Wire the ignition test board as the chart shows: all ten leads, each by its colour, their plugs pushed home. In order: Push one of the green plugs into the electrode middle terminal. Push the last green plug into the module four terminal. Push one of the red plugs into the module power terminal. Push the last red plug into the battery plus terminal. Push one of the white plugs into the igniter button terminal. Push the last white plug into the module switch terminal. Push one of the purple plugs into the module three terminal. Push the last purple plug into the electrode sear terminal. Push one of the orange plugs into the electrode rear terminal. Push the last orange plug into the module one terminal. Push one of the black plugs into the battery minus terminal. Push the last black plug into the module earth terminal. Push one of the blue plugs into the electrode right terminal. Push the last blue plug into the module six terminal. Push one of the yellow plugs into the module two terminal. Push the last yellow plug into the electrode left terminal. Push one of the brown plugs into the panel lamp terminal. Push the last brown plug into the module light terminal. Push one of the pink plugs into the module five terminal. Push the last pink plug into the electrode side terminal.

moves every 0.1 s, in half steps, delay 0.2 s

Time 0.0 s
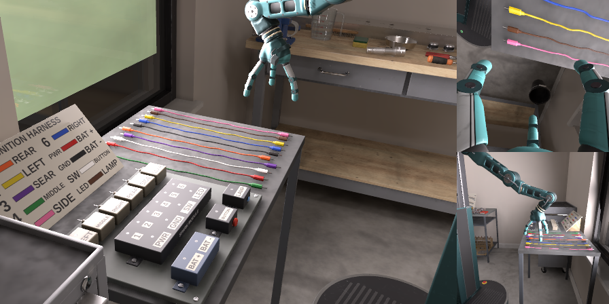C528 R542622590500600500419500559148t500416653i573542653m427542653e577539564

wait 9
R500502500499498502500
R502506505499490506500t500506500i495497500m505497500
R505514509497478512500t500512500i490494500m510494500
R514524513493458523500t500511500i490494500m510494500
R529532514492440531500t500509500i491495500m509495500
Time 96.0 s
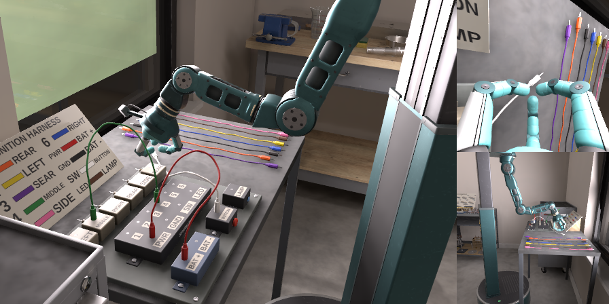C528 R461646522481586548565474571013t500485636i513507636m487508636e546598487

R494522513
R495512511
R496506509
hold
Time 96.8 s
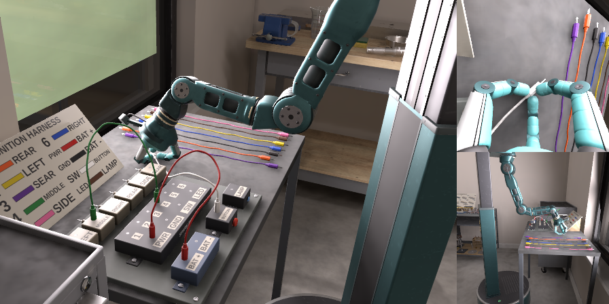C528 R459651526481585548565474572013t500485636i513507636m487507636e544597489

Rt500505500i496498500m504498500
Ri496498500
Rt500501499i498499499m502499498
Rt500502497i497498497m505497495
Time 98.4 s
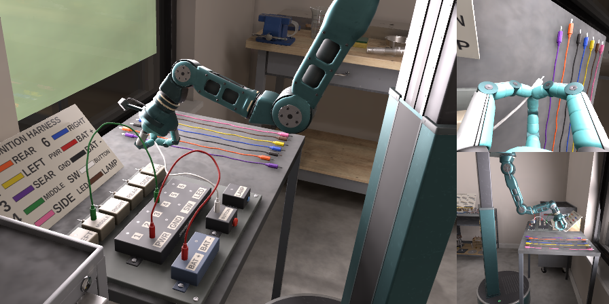C528 R460639526480585548565475572002t500489636i506503633m491505636e544597489

hold
hold
hold
hold
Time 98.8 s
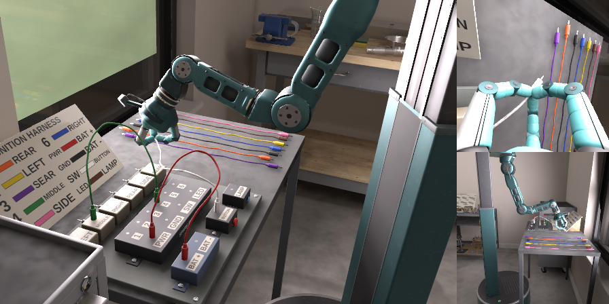C528 R460638526481585548565474572001t500489636i505503634m491505636e544597489

hold
hold
Rt500506497i502501503
Ri497498501
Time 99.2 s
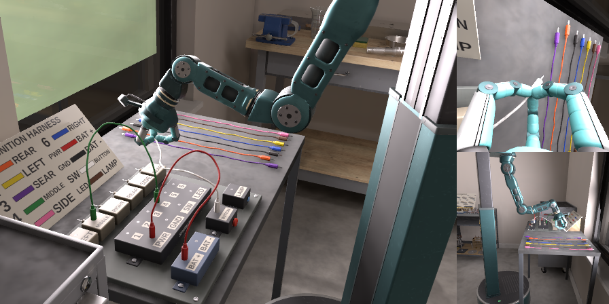C528 R460638526481585548565474572001t500489636i505503634m491505636e544597489

hold
Ri496498500
Ri496498500m508495494
Ri496498500
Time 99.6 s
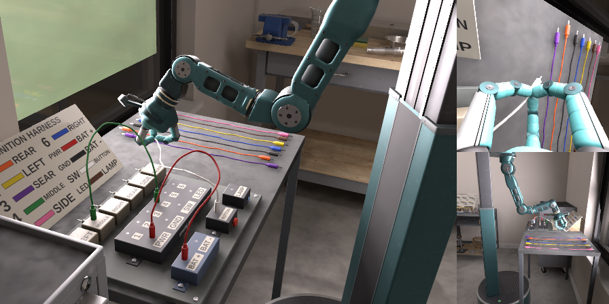C528 R460638526481585548565474572002t500490637i506503636m491505636e544597489

Ri496498500
hold
hold
hold
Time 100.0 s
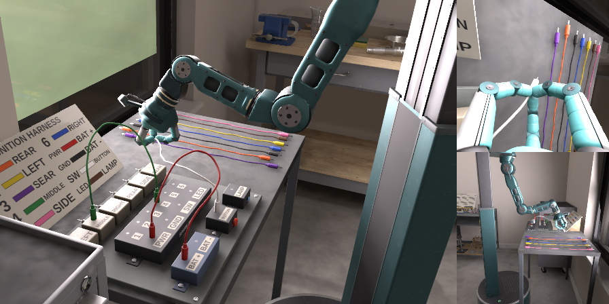C528 R460638526481585548565474572001t500490637i505503638m491505637e544597489

hold
hold
R501482498498500499500t500502498i495497496m503498498
R502460492496500498500t500506496i491495493m507496495
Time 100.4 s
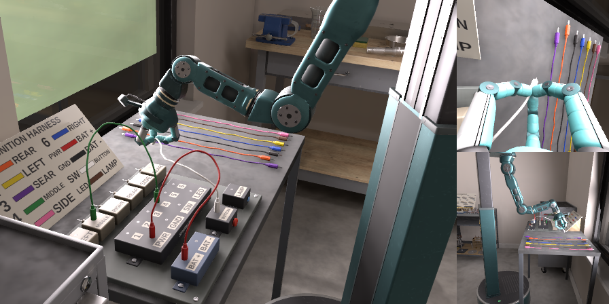C528 R460638526481586548565474572001t500490637i505503638m491505637e544597489

R509432467490496493500t500509494i488493489m511494492
R520418436481494489500i487493489m511493491
R528418409470492483500t500510493i487492488m512493490
R533428389465492481500t500511491i486492487m514492488
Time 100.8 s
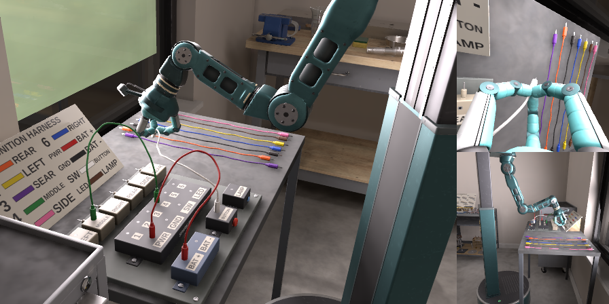C528 R463624516484591539562478576001t500490637i504502637m491505637e541596489

R537440382462492482500t500512491i484491486m515491487
R539448377459492485500t500513490i484491485m516491486
R541460373455494487500
R542470371455494487500
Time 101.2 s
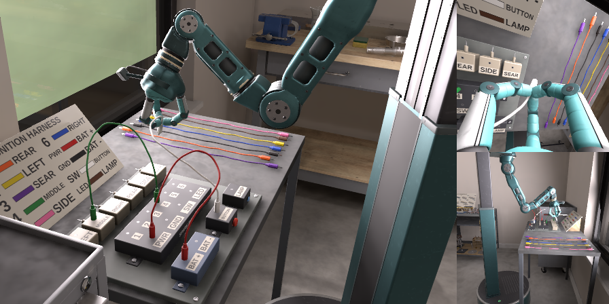C528 R469613495492598516556491582000t500490637i504502637m490505637e536594488

R543486370455490478500
R539504372458484471500
R532538391467482471500
R525568416476484477500
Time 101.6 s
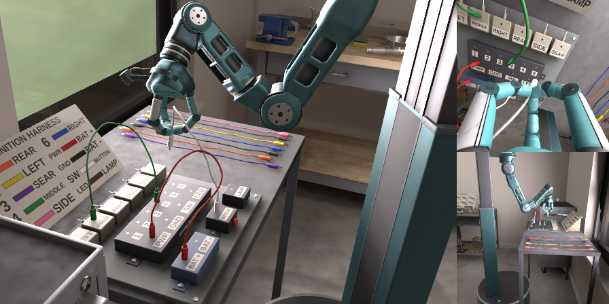C528 R479610468506599487550509586000t500490637i504502637m490505637e536595484

R515580450485492486500
R508574479491498496500
R503554495496500500500
R502534501
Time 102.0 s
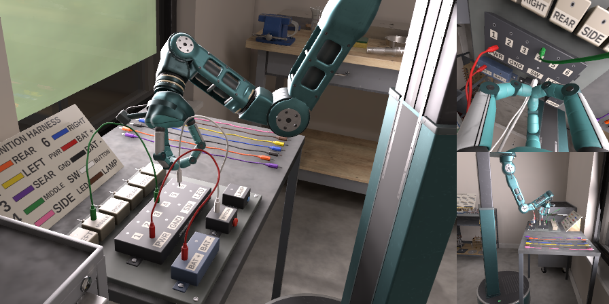C528 R483624456518595476545513588000t500490637i504502637m490505637e541597482

R500514500
hold
hold
R500500500
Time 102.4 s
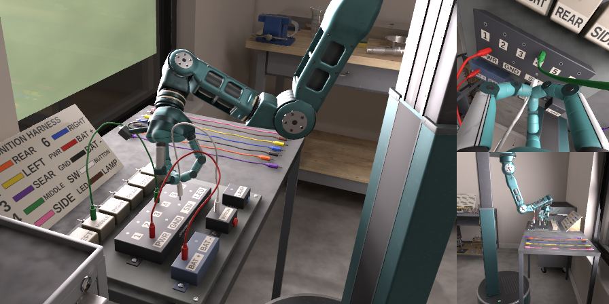C528 R483629456518595476545514588000t500490637i504502637m490505637e543597482

hold
hold
hold
hold
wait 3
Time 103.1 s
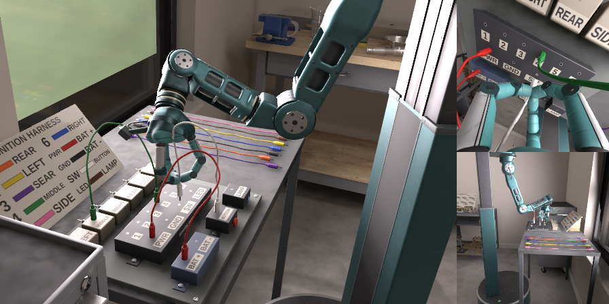C528 R483629456518595476545514588000t500490637i504502636m491505637e543597482

R498502499498500495500
R498504499496500489500
R497504501495500487500
R497504501496500489500
R500506500497500492500
R501508498499500497500
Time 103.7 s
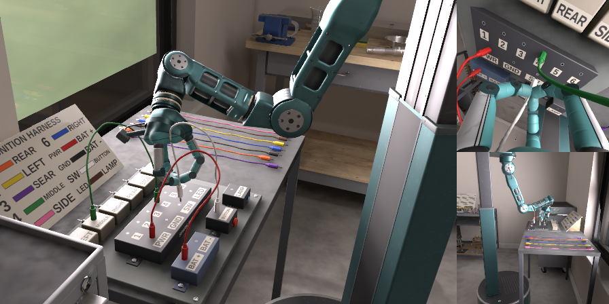C528 R482629456525593473546513588000t500490637i504502636m491505637e539596482

R503508499
R503508499
R502508501
R500510500
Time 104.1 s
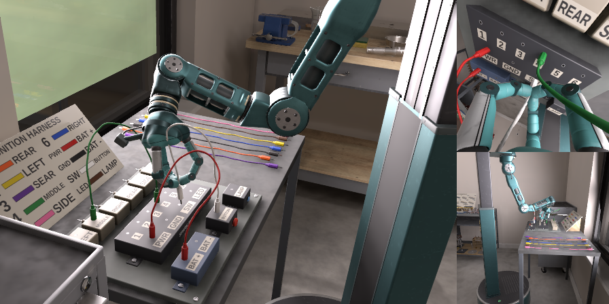C528 R483631456527592473546513588000t500490637i504502636m491505637e539596482

R500512500
R500516500
hold
hold
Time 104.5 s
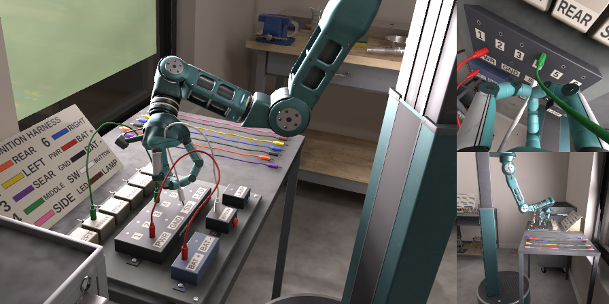C528 R482632456526592472546513588000t500490637i504502636m490506637e539596482

hold
hold
hold
hold
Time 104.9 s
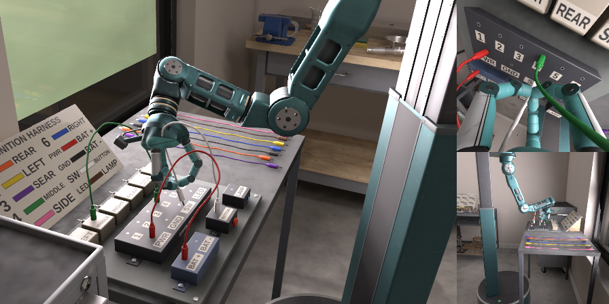C528 R482632456526592472546513588001t500490637i504502636m490506637e539596482

hold
R505516498
R505520498
R507520499
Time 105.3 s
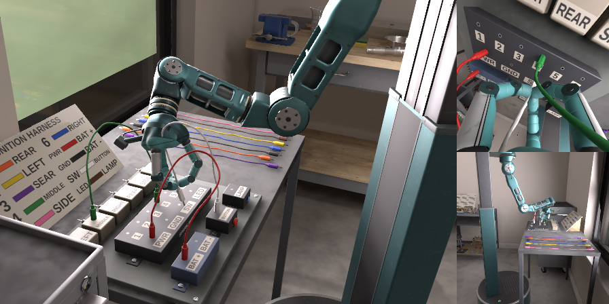C528 R482632456526593472546514588001t500490637i504502636m490506636e539596482

hold
hold
hold
R510520498
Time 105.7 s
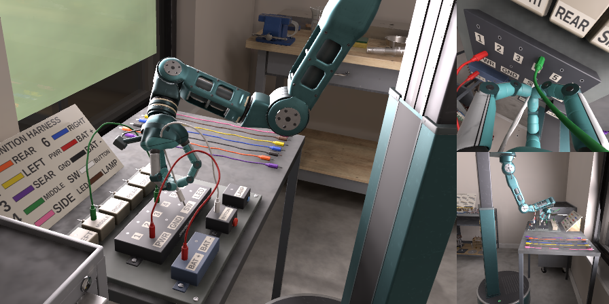C528 R481633456525593472546514588001t500490637i504502636m490506636e539596482

R510524498
R510530498
R503522499t500510493i486492488m513493491
R501516498t500506495i490494492m508495494
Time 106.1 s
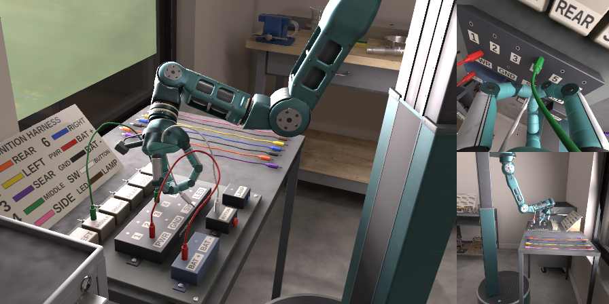C528 R483637456527592473546513588000t500491636i503502636m492505635e540597482

R500512500t500505496i492495494m507496496
hold
R500504500t500506496i491495493m508496495
Rt500506495
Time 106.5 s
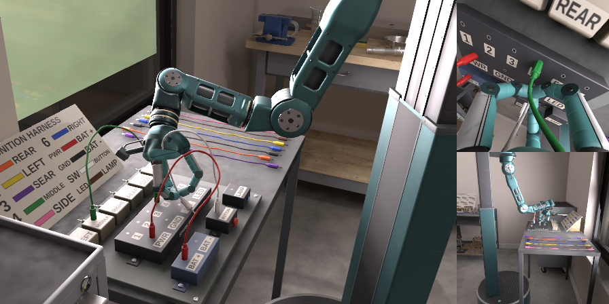C528 R483639456527592473546513588000t500491637i503502637m492505636e541597482

hold
Rt500507495i490494492m508495494
hold
hold
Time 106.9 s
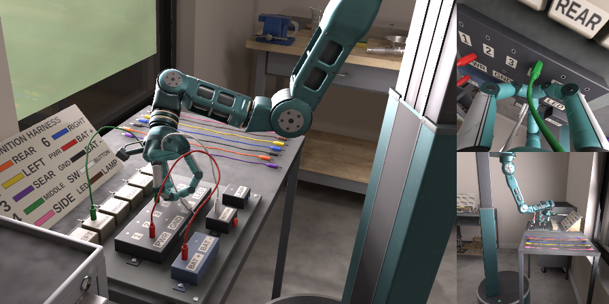C528 R483639456526592473546513588000t500491637i503502637m492505636e541597482

R500498500t500506496i491495493m508496495
Rm507496495
R500498500i492495494
R498496499t500505496m507496496
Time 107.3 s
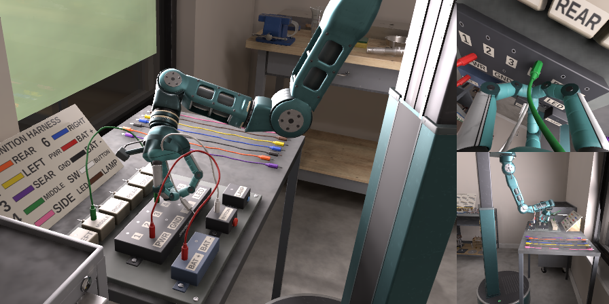C528 R483638456526592473546513588000t500491637i503502637m492505636e541597482

R498490499
R500482500
R500470500
R500460500
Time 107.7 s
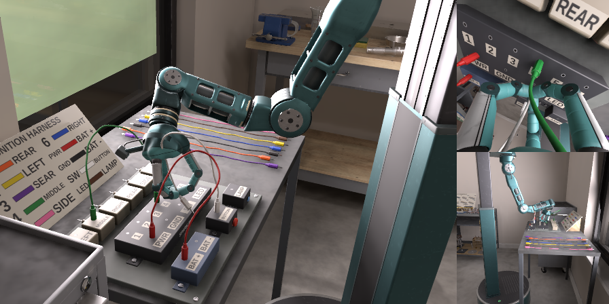C528 R483636456526593473546513588000t500491637i503502637m492505636e540597482

R500454500t500504497i494496495m505497497
R500454500i494497496
R500458500
R500470500
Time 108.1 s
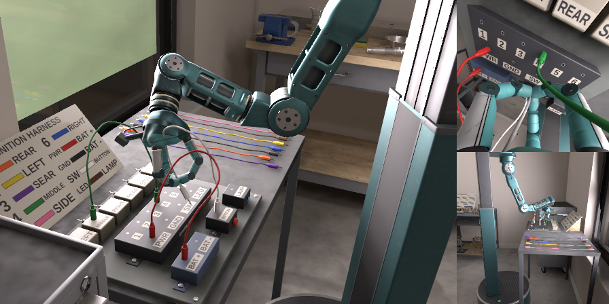C528 R483628456526593473546513588000t500491637i503502637m492505636e539596482

R500486500
Rm505497497
hold
hold
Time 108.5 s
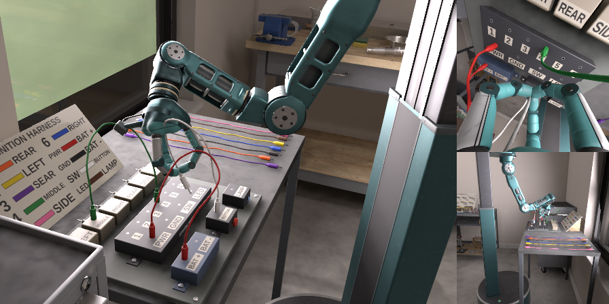C528 R483624456526593473546513588000t500490637i504502637m492505636e537595482

R500482500
R500460504502500501500
R495432524505506509500
R490420548510514520500
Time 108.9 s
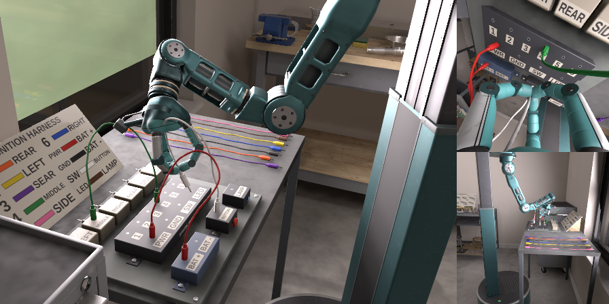C528 R483620456526593473546513588000t500490637i504502637m492505636e536595483

R484440583523522531500
R479472612534524536500t500505496i493496494m506497496
R476502628541518531500t500506495i492495493m507496495
R473520629547508523500t500507495i491495492m508495494
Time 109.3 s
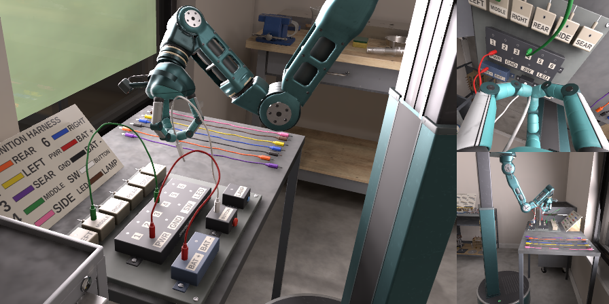C528 R479608472504599485555511583000t500490637i504502637m492505636e536595486

R470534627548500510500i490494492
R469544625547496503500t500508494i489494491m510494493
R470552623546500506500
R471558619542504514500
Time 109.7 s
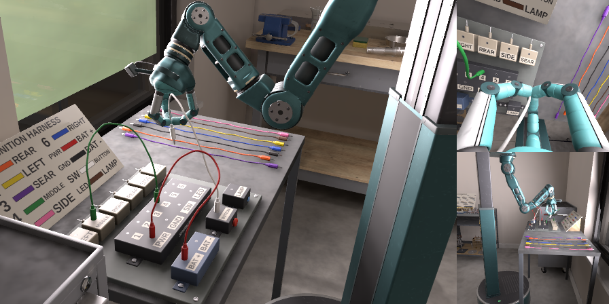C528 R471615502493598520557487581000t500491637i503502637m492505636e537595489

R477566609538506518500t500508494m510494492
R480572592533504518500
R487572565524504514500
R493566539515502510500
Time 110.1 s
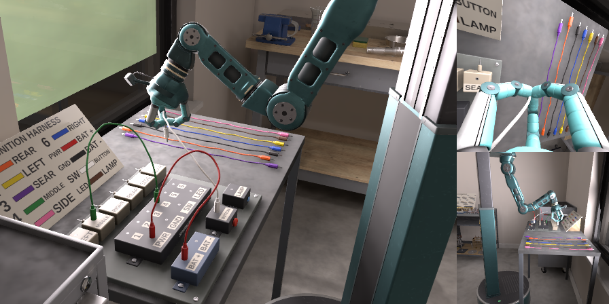C528 R466628524483588544562475574000t500491637i503502637m492505636e543597490

R497552516
R498534504
R500516500t500507495i490494492m509495494
Rt500505497i493496495m506497497
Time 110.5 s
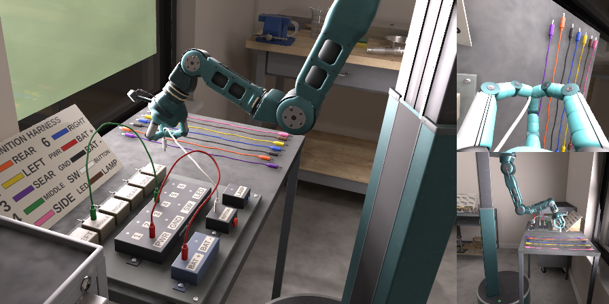C528 R465637528481586548564474572000t500491637i503502637m492505636e547598489

Rt500504497i494497496m505497497
hold
hold
R498502499
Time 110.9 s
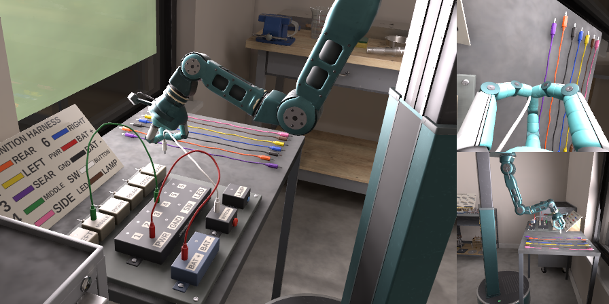C528 R465637528481586548564474573000t500491637i504502637m492505636e547598489

R498510499
R500516500
R501520498
R502520496
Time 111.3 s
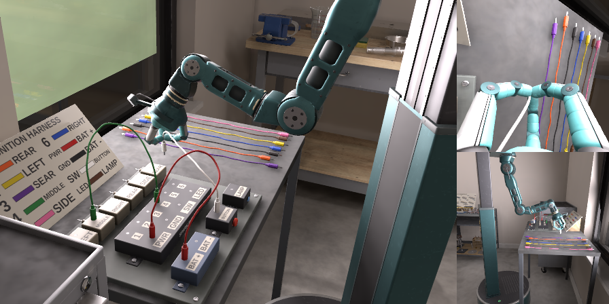C528 R465640528481586548564474573000t500491637i504502637m492505636e548598489

R504520491i493496495
R509520486t500506496i492495494m506496496
R511522481t500507496i491495493m507496495
R512524479t500508495i490494492m509495494
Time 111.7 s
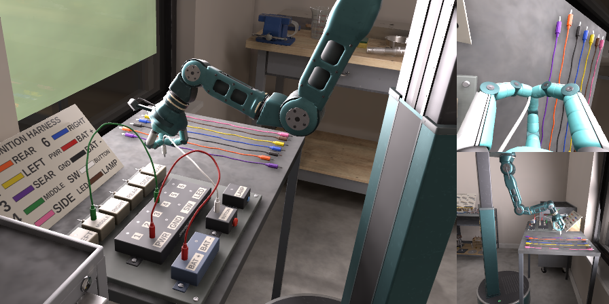C528 R466641526480586548564474573000t500490637i504502637m492505636e549599488

R509524476i489494491
R510520474t500509494i488493491m510494493
R512522475m510494492
R510522478t500508494i490494491
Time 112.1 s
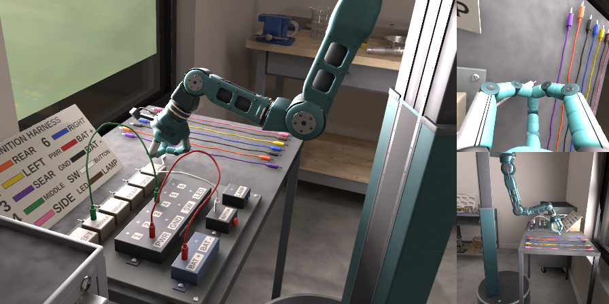C528 R468647520481586548564474573000t500491637i504502637m492504636e553600486

R505520485i488493490m510494492
R502516492
R500508496
R502504496t500508494
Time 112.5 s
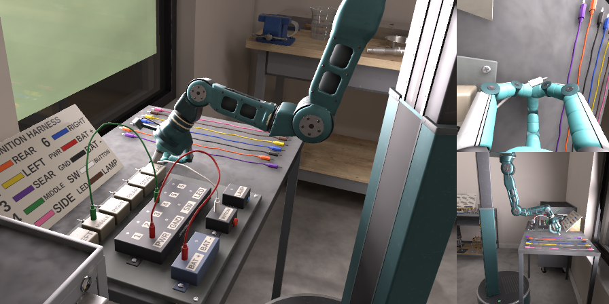C528 R469650518481586548564474573000t500491637i504502637m492504636e555600484

hold
hold
hold
hold
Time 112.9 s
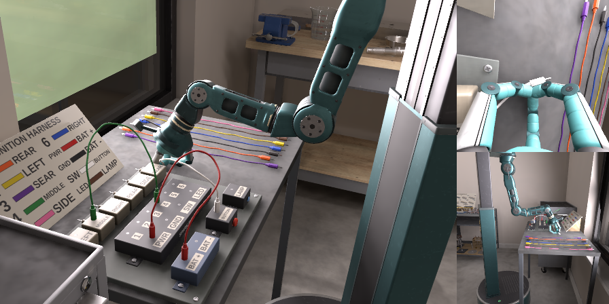C528 R470651517481586547564474573000t500491637i504502637m492504636e555600484

hold
R499488497500502500500t500507494i490494491m509495493
R498472495502504501500t500502497i497498495m504498496
R491448487502514501500t500496499i506503499m497501500
R488428479500524500500t500494500i509505500m495503501
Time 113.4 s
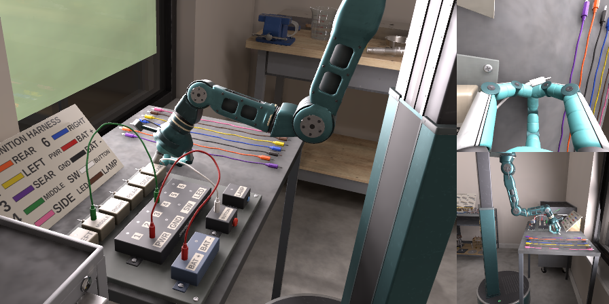C528 R470648517481586548565474572000t500491636i504502636m492504636e555600484

R483418472500532500500t500494500m495503501
R483426470501536498500
R484444473502534501500t500499500
R488466479502528501500
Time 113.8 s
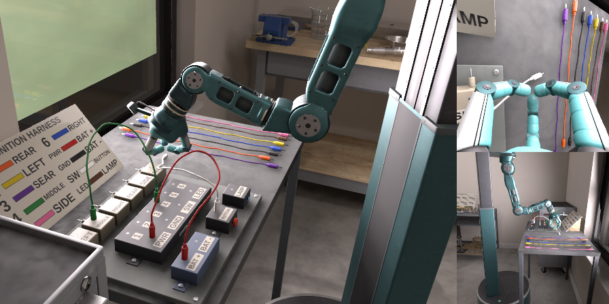C528 R467635513489586550576475560011t500485636i512507636m488507636e548599483

R493490488500516500500
R498506495
R500510500500502500500
hold
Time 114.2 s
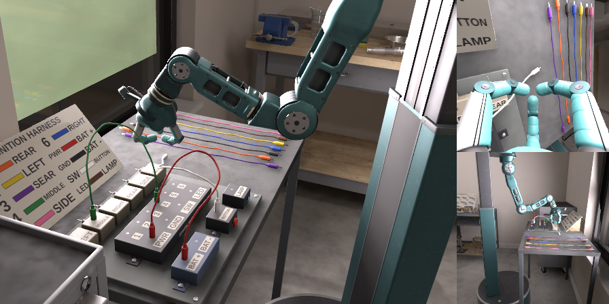C528 R466629509498586552585474546013t500485636i513507637m487508636e544598482

hold
hold
R500510509
R502522519
R505536527500498500500
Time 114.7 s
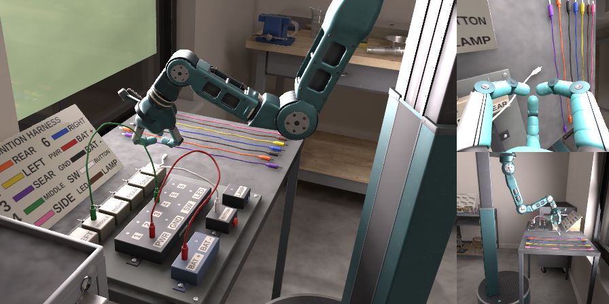C528 R466631509498586552585474546013t500485636i513507637m487508636e544598482

R505546531
R504558533
R502562532
R502554528
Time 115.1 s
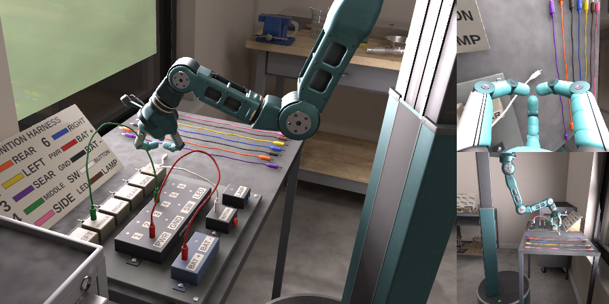C528 R466638515498586552585474547013t500485636i513507637m487508636e547598484

R503540521500498500500
R501530516
R500522513
R499512511
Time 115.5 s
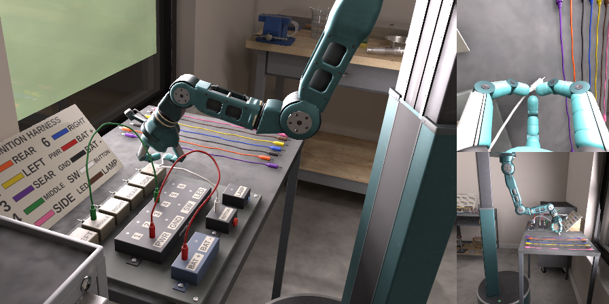C528 R467649520498586552584474547013t500485636i513507637m487508636e547599485

R500506509
hold
R501504503
hold
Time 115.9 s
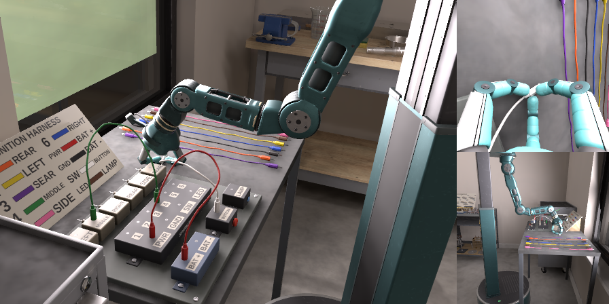C528 R467651522497586552584474547013t500485636i513507636m487507636e547598485

Ri501500500
Rt500503500m502499501
Rt500505500m504498500
Rt500500501m499500500
Rt500502498i496498498m503498497
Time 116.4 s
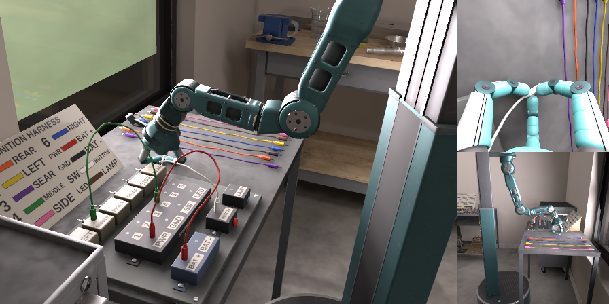C528 R467651522498586551584474547011t500487637i513508636m488507637e547598485

Rt500505496i492495495m507496494
Rt500507494i489494493m510494492
Ri493496495
Rt500507495i494497497m511494492
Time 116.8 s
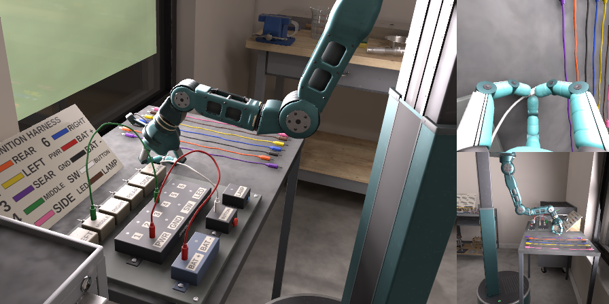C528 R467651522497586551584474547005t500488636i506504631m488507636e547598486

Rm509495494
R500498500t500505497i497498500m508496495
R500494500t500507496i496498499m509495494
R500482500t500506497i497498500m508496495
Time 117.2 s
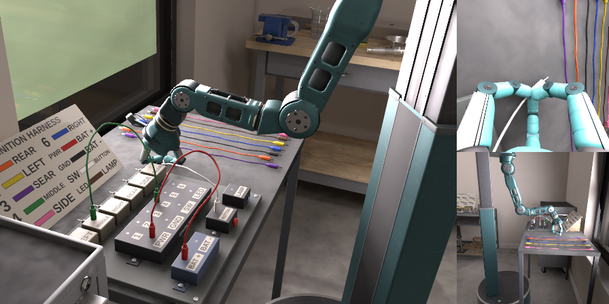C528 R467651522497586552584474547002t500489635i505503631m491505635e547598485

R500468500t500505498i498499500m506496496
R500456500m507496496
R500452500t500505497
R500456500t500506497i497498499
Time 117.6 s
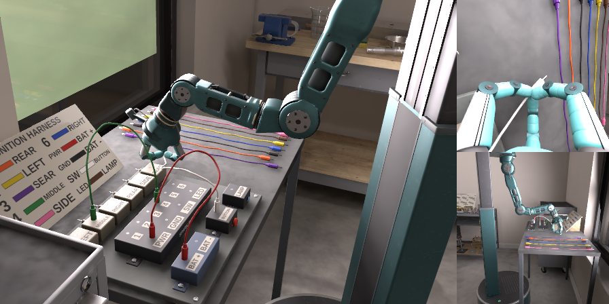C528 R467644522497586552584474547001t500490636i505503633m491505636e547598486

R500468500
R500482500m508496494
Rt500506496i496498498m508495494
hold
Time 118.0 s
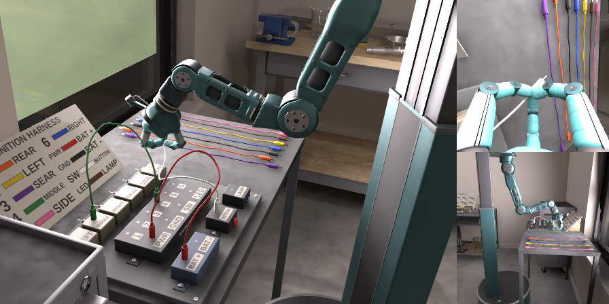C528 R467638522497586552584474547001t500490637i505503633m491505636e546598486

hold
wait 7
Ri496498500
hold
hold
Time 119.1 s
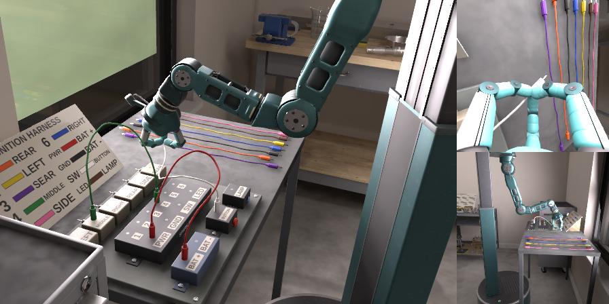C528 R467638522497586552584474547001t500490637i505503634m491505636e546598486

Ri496498500
Ri496498500
hold
Rt500507495i496498500
